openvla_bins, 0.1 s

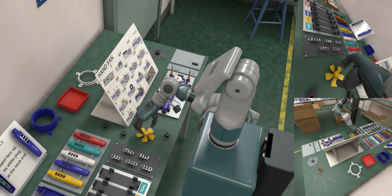R -3 128 1488, -5 69 72, -90 28 -33, 44, tips 15 17 125, 24 75 125, 6 76 126, -10 40 66, -21 39 60. Base. Camera 1963, 5 -69 -72

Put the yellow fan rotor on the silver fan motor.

128 132 132 128 128 128 95 128 130 128 128 127 128 128 126 128 128 128 128 128 128 128 128 128 128
